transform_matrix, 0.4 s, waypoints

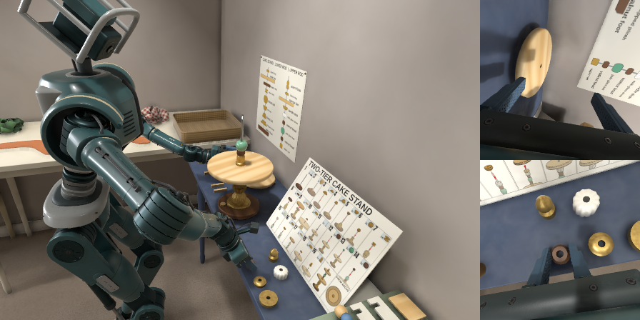R 462 -280 21, 56 6 -83, 10 -100 -1, 30. L 536 239 102, 96 -21 -19, 19 -3 98, 110. Base. Camera 230 -950 735, 24 86 -45, 97 -24 4
right matrix: 0.826 0.098 0.555 0.462 0.078 -0.995 0.060 -0.280 0.559 -0.007 -0.829 0.021; gripper: 0.030
left matrix: 0.211 0.193 0.958 0.536 0.977 -0.027 -0.210 0.239 -0.015 0.981 -0.194 0.102; gripper: 0.110
base: 0.000 0.000 0.000

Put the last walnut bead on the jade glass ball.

right matrix: 0.821 0.154 0.550 0.463 0.123 -0.988 0.094 -0.198 0.558 -0.010 -0.830 0.152; gripper: 0.018
left matrix: 0.211 0.192 0.958 0.536 0.977 -0.027 -0.210 0.239 -0.015 0.981 -0.194 0.102
